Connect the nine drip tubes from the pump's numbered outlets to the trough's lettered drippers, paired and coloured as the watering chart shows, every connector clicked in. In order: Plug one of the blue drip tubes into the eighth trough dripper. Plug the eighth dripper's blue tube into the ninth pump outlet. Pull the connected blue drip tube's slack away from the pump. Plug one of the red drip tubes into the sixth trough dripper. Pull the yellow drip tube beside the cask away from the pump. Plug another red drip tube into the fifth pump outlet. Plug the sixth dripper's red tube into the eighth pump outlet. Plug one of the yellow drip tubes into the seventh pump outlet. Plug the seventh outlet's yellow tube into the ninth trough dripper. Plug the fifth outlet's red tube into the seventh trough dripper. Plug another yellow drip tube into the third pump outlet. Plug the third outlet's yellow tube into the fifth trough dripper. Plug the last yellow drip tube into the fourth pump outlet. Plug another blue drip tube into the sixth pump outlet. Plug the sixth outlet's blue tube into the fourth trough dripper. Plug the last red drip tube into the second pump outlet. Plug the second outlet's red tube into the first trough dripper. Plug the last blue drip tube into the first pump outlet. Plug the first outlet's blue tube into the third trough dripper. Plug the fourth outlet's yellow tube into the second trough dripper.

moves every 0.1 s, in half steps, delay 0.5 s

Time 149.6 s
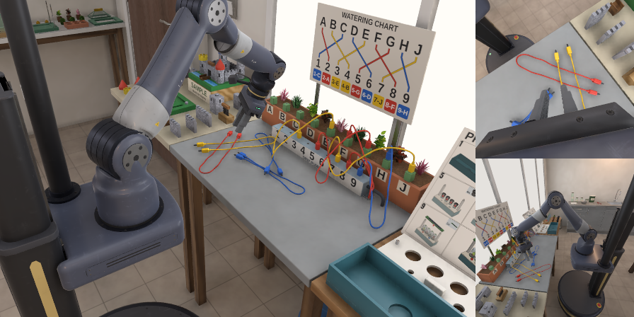C532 R498656547454589501479488597026e479552494

R496504498497504508500
hold
hold
hold
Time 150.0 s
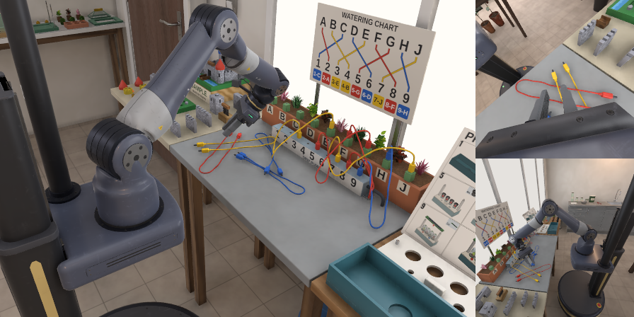C532 R490661549432573498494498600026e485564501

R488504499500498500500
R474510497500496500500
R458520496500494500500
R446530495502492500500
R448540495502492500500
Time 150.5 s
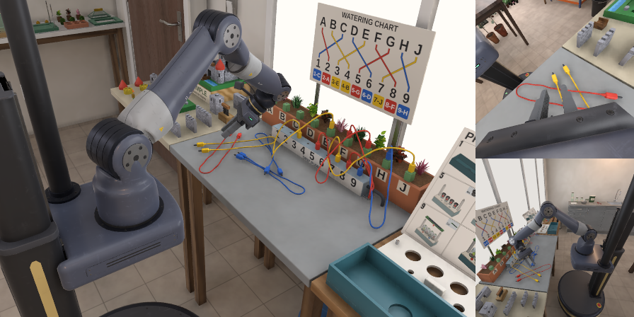C532 R489662549428570498497500600026e487567502

R456546496500492500500
R472542497500494500500
R486534497
R496524496
